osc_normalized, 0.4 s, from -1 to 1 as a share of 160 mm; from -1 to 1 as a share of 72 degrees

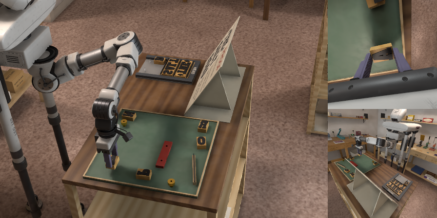R 606 -259 61, 1 -1 -100, 2 -100 1, 49. Base. Camera 1181 -1363 1226, -25 75 -61, 96 28 -5

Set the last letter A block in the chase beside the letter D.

[-0.025, 0.426, 0.115, 0.000, 0.004, -0.121, 0.27, 0.000, 0.000, 0.000]
